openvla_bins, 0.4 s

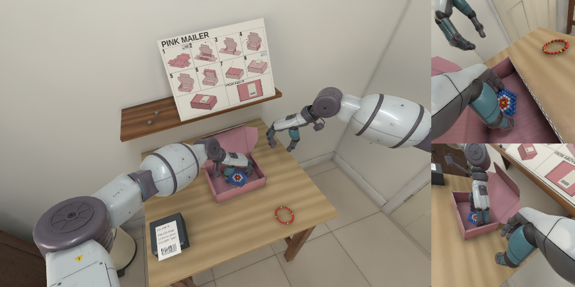R 280 10 826, 7 76 65, -85 -29 44, 46, tips 21 25 153, 30 91 154, 6 91 154. L 103 152 888, 11 70 71, -92 33 -19, 81, tips 21 -7 153, 30 -109 155, 6 -108 154. Base. Camera 1551, -11 -69 -71

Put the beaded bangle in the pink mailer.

128 128 128 128 128 128 99 128 128 128 128 128 128 128 128 128 128 126 126 128 128 128 193 128 130 128 128 126 128 128 126 128 128 128 128
